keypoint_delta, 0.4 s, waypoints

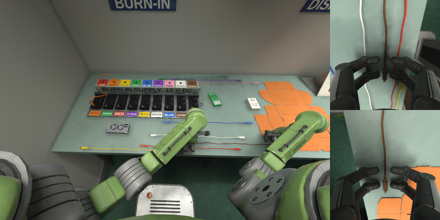R 574 706 257, 0 100 0, 2 0 100, 21, tips 18 -19 131, 18 18 131, -18 18 130, -18 -19 130. L 122 706 268, 0 100 0, -3 0 -100, 20, tips 19 18 131, 18 -18 130, -18 -18 130, -18 18 130. Base. Camera 709, 0 82 57, 100 0 0

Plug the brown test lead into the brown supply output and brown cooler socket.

R500508500t500500499i500501500m500500500r500500500 L500508500499501495499501504t500500500i500500500m500500500r500500500 B500500500
